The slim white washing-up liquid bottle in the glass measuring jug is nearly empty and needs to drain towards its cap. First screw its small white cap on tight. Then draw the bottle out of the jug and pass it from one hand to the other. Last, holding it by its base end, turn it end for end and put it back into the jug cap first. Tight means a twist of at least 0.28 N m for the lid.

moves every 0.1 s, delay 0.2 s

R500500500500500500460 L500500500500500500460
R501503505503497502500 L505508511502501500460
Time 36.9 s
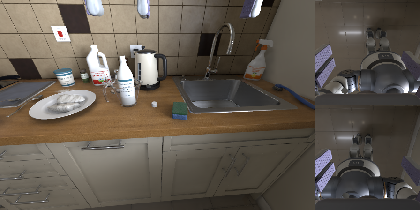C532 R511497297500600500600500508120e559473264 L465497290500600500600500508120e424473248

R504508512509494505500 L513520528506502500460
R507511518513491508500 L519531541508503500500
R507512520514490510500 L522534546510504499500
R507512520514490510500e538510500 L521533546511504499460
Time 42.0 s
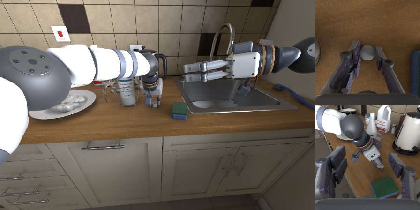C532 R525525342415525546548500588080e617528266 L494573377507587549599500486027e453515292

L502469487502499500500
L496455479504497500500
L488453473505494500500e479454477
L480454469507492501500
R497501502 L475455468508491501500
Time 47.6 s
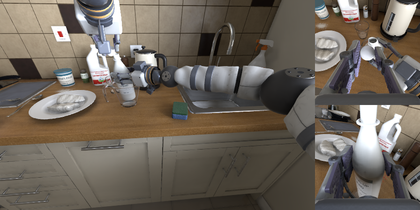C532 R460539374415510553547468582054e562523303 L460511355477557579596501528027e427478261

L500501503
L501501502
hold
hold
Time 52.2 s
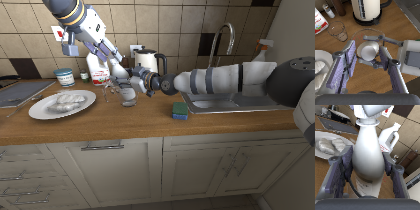C532 R459540371416505553547459578053e562520303 L458519361515575565594510467046e411490267

L501502503482498506500
L501502504482498506500
L501502503485489499500
L501502501491470489500
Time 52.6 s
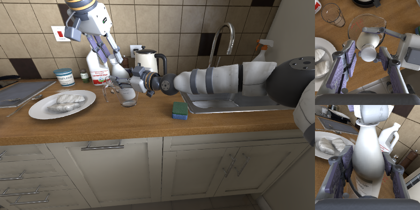C532 R459540371416505553547459578053e562520303 L458520362507589544594509467046e427491277

L499500500495454480500e508501502
L499499500497448477500
L500500501497447476500
L500501501497447477500
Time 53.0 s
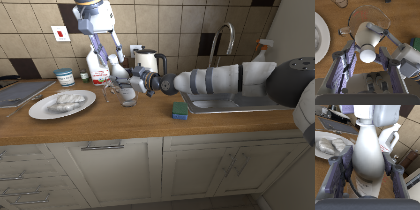C532 R459539371415505553547459578053e562521303 L458520362506591541598486517046e434493280

L500500500497447476500
L499499499497447476500e499498498
L499500500497448476500
L500500500496447476500
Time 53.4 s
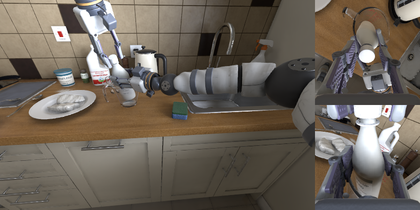C532 R459540371415505553547459578053e562521303 L458520362506591541546461580046e434491279

L500500500497447476500
L500499500497447476500
L500499500498458481500
L500500500498477490500
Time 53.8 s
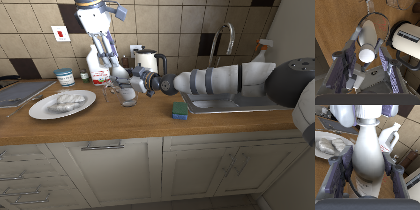C532 R459540371415505553547459578053e562521303 L458520362506591541480460590046e435490278

hold
hold
hold
L500500500500500500460
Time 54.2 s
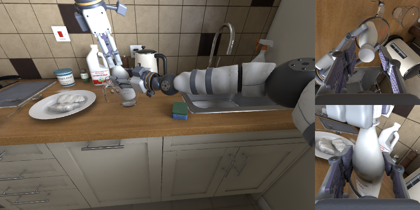C532 R459540371415505553547459578053e562521303 L458520362505591541458465584046e436490277

L500500500500500500460
L500500500500500500460
hold
hold
L500500500500500500464
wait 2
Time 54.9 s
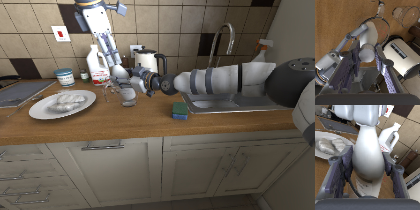C532 R459540371416505553547459578053e562521303 L458520362505591541458465584027e436490278

L500500500501511505500
L500500500502530513500e495503502
L500500500503546521500
L500501501503553524500
L500500500503555524500
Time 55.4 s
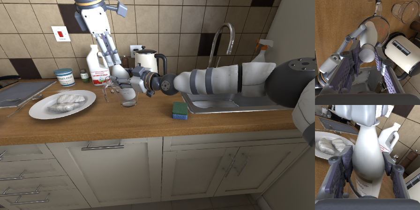C532 R459540371416505553547459578053e562520303 L458520362505591541493459591027e435490278

L500500500503555524500
L500500500503555524500
L500500500503555524500e495506504
L501501500503555524500
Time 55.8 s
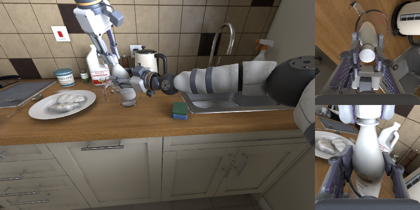C532 R459540371416506553547459578053e562520303 L458520362505591541560464572027e435491278

L501501500503554524500
L501501499502555524500
L501501499502555524500
L500500499502555524500
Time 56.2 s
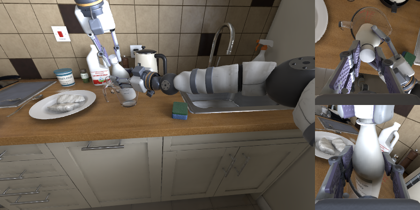C532 R459540371416505553547460579053e562521303 L458520362505591542600495500027e433493280

L500501499502555524500
L500501499502554524500e498506505
L501501500502554524500
L500501500502555525500
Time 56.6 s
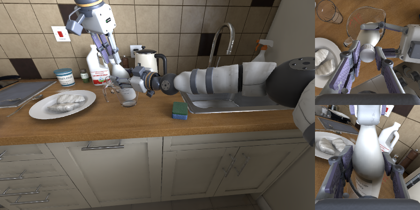C532 R459540371416505553547460579053e562521303 L458520362505591542572526435027e432494280

L500501499502554525500
L500501499503555525500
L501501499502554525500
L500501500502554525500
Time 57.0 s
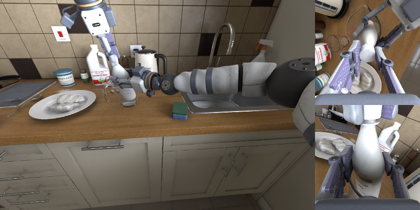C532 R459540371415505553547461579053e562521303 L458520362505590542509542410027e431495281

L501501499502554525500e502505504
L500500499502555526500
L500500499502556526500
L499501500503556527500
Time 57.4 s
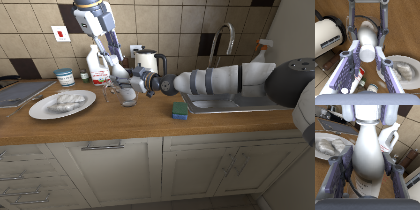C532 R459540372416504554548461578053e561520303 L459521363506590542436536432027e431496282

R500501500501499498490 L500501500503555526500
R500500499501499498490 L499500500503544522500
R500500499501499497490 L500500499502525512500
hold
